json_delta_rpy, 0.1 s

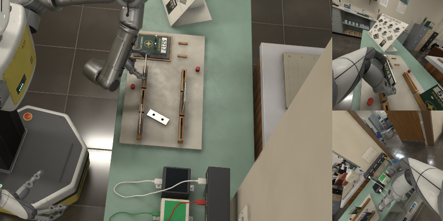R 388 -430 373, 53 76 -37, 73 -64 -26, 104, tips 9 -10 133, 25 112 135, 7 113 135, -11 113 131. L 520 213 120, 80 13 -59, 16 -99 1, 83, tips 11 -3 134, 25 -102 136, 7 -102 135, -11 -43 67. Base. Camera 719 -833 1799, -4 46 -89, 97 22 7

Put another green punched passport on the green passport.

{"left": {"position": {"x": -0.4, "y": 0.2, "z": 10.9}, "grip": 0.66}}
